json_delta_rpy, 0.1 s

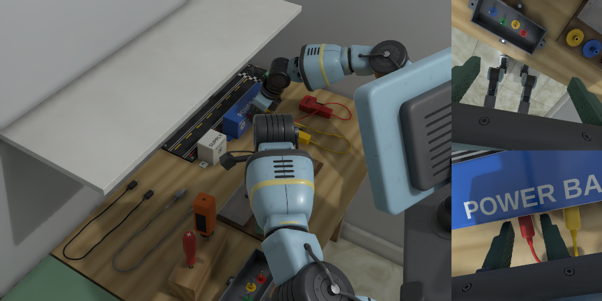R 637 -556 51, 33 -10 -94, -27 -96 1, 34. L 499 -11 277, 0 0 -100, 0 -100 0, 110. Base. Camera 404 651 1083, 19 -69 -70, -96 -27 0

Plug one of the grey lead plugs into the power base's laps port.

{"right": {"position": {"x": -3.6, "y": 1.1, "z": 5.0}}}
